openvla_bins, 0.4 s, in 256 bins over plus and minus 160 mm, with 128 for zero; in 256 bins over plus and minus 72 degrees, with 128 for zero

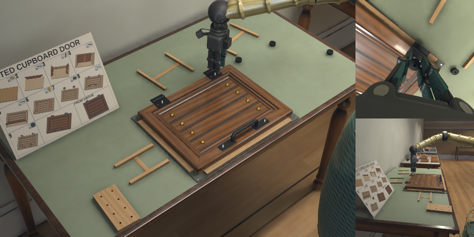R 148 -211 2015, -1 71 70, 52 -60 61, 25. Base. Camera 1361, 1 -71 -70

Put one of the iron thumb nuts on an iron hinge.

127 133 134 128 128 128 30 128 128 128
